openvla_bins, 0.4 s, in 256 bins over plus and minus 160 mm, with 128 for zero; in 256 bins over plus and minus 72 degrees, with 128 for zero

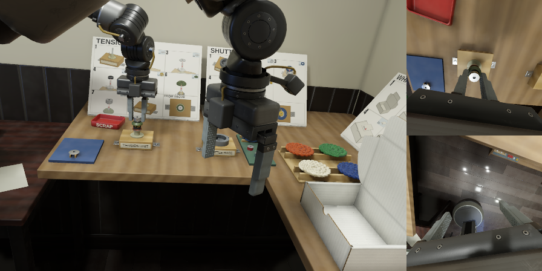R 43 49 494, -10 90 41, 56 39 -73, 110. L -203 -58 966, -10 90 42, 99 10 2, 27. Camera 462, 10 -90 -41

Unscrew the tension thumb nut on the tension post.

128 128 128 128 128 128 255 128 128 128 136 57 96 30
